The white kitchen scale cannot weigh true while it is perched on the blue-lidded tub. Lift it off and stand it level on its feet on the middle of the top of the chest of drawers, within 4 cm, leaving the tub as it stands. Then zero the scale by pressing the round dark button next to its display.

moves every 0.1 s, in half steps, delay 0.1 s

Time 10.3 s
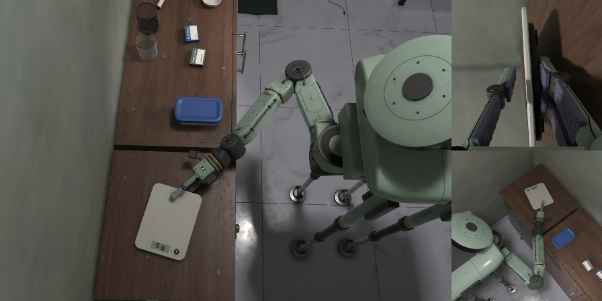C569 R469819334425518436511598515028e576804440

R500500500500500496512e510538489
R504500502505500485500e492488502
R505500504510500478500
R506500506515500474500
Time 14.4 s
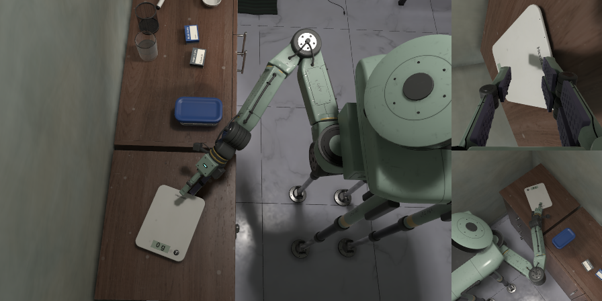C569 R478813335439561448542579544040e567761439

R477498401519488516500
R479496400519486516500
R479498405518486515500e395484428
R481500411516488514500e407484426
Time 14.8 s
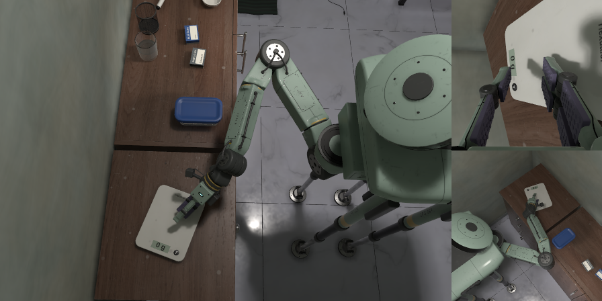C569 R473812314438561451529576558040e541762428

R481502415512492512500
R481510420509494506500
R485516429505496504500
R487514445
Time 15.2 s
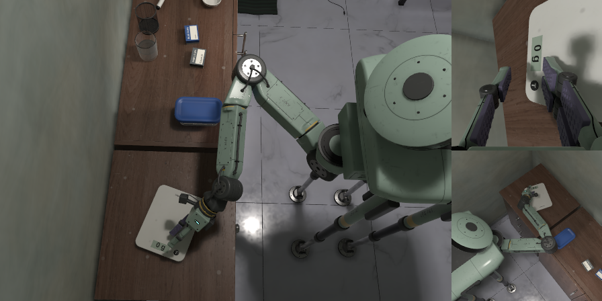C569 R469813295436561452519572567040e523760412

R493510462
R496506482
hold
hold
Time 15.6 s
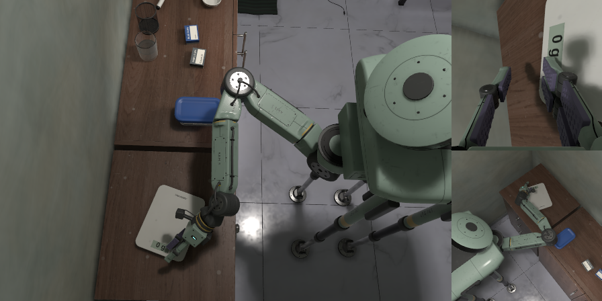C569 R468815286436560452517572567040e516763404

hold
R500502500
R500506500
R500508500
R500510500
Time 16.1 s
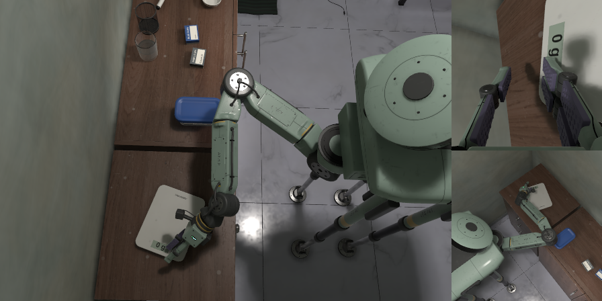C569 R468816286436560452517572567040e516763404

R500512500
R500500500
hold
hold
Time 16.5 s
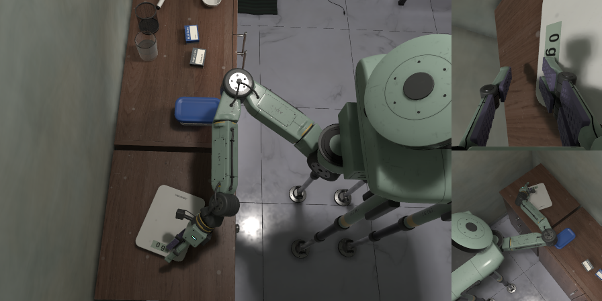C569 R468816287436560452517572567039e516764405

hold
hold
hold
R500478500
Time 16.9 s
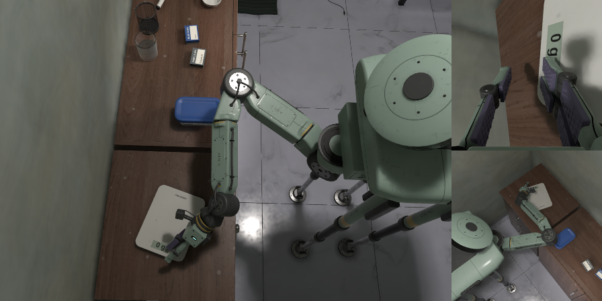C569 R468816286436560452517572567039e516764405

R503456501502500499540
R512440509502500499540
R525432518500500500540
R531426523498500501540
